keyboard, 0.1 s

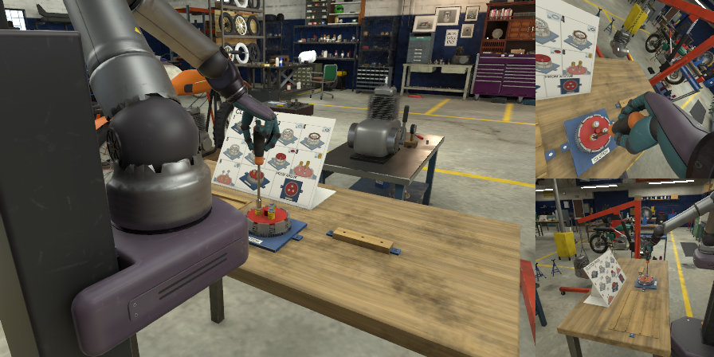R -21 249 936, -1 100 0, 100 1 9, 22, tips 15 26 124, 23 63 125, 6 64 125, -10 42 56, -22 42 51. Base. Camera 489, 0 34 94, 100 0 0

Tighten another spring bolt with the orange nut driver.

> e12 x15
